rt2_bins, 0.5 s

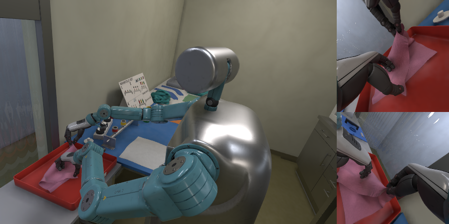R 647 -115 103, 20 16 -97, 75 61 26, 0, tips 14 39 125, 22 50 125, 4 49 127. L 582 -17 25, 17 0 -98, -98 2 -17, 57, tips 15 -11 124, 21 -83 125, 4 -83 125. Base. Camera 47 558 724, 19 -89 -41, -94 -28 17

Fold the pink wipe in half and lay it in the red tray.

0 125 130 127 128 128 128 255 128 128 128 128 128 128 128 128 128 119 133 128 128 128 128 98 129 129 129 128 128 128 128 128 128 128 128 128
